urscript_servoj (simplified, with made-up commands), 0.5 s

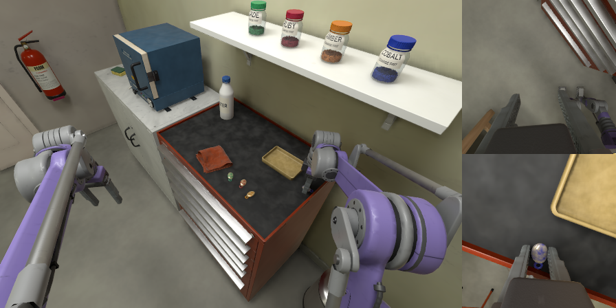R joints 13 31 117 1 85 -72, 530 -301 902, 0 0 -100, 86 -51 0, 25. L joints 25 3 102 3 83 -19, 395 356 1042, 5 1 -100, 10 -99 0, 55. Torso joints 321. Camera 38 -1 1603, 69 -1 -72, -2 -100 0
right: servoj([0.2226, 0.5413, 2.0368, 0.0190, 1.4802, -1.2533])
right: rq_move(174)
left: servoj([0.4294, 0.0498, 1.7756, 0.0501, 1.4415, -0.3276])
left: rq_move(80)
set_torso([0.321])

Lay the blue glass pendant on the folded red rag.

right: servoj([0.2225, 0.5416, 2.0371, 0.0185, 1.4794, -1.2528])
right: rq_move(210)
